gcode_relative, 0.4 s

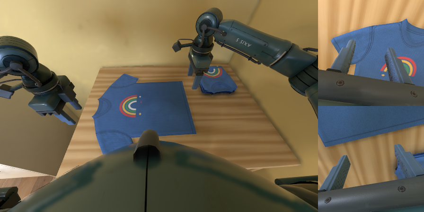R 497 -176 935, 0 1 -100, 100 -1 0, 77. L 353 268 930, 0 0 -100, 100 -1 0, 52. Base. Head -4 52. Camera 104 -5 1268, 61 -4 -79, -7 -100 0

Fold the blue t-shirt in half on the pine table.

T1 G91 G1 X24.9 Y-0.1 Z-26.7 A0.0 B0.0 C0.0 S68.9
T2 G91 G1 X57.5 Y-2.5 Z-24.3
